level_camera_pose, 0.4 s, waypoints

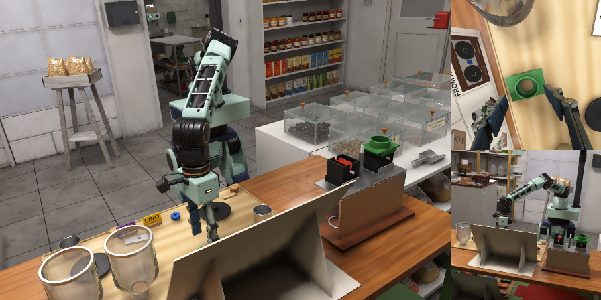R -95 549 715, 0 100 0, -55 -1 84, 73. Base. Camera 647, -3 41 91, 100 8 0
R476637429500600500445499584073 B500500500

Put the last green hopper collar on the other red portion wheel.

R476649429499600500446500584073
